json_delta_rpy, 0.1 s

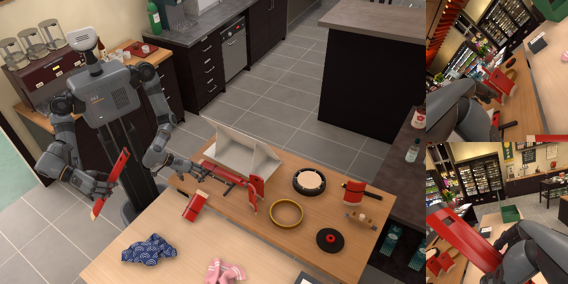R 628 -203 465, -1 74 -67, 100 0 -1, 23, tips 21 16 126, 26 70 127, 6 39 103, -15 69 123. L 575 140 175, 13 28 -95, -75 -60 -28, 96, tips 16 12 122, 29 -104 124, 6 -106 125, -18 -106 121. Base. Camera 1557 -249 1361, -64 35 -68, 57 82 -12

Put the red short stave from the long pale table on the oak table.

{"right": {"grip": 0.08}, "left": {"position": {"x": 4.6, "y": -15.7, "z": -18.6}, "rotation": {"roll": 1.0, "pitch": 3.8, "yaw": -3.1}}}
